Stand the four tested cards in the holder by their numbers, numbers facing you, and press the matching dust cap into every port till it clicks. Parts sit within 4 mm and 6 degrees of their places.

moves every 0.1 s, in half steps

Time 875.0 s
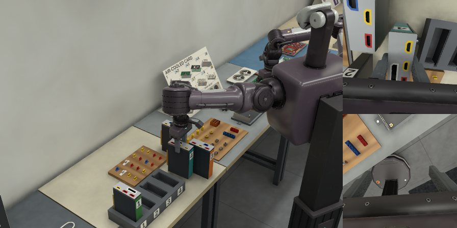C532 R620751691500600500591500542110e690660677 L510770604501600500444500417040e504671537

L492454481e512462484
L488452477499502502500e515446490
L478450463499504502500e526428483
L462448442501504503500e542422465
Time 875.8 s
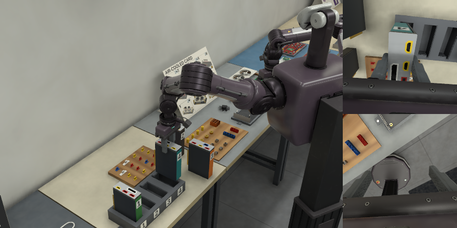C532 R620751691500600500591500542110e690660677 L496757584500600501440501420040e518646525

L483510474
L494508487
L500504496499500502500
hold
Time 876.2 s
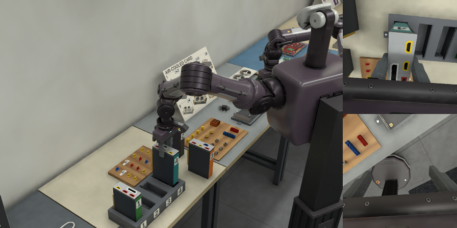C532 R620751691500600500591500542110e690660677 L494760581499600500440500420040e519646525

hold
hold
L503496499
L504502500
L507510500
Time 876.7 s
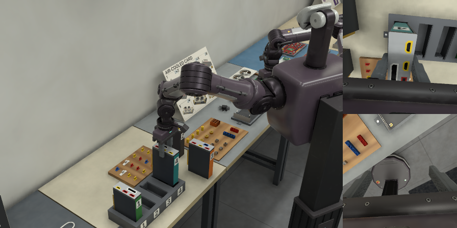C532 R620751691500600500591500542110e690660677 L494760581499600500440500420040e518646525

L505514499
L504514498
L504508498
hold
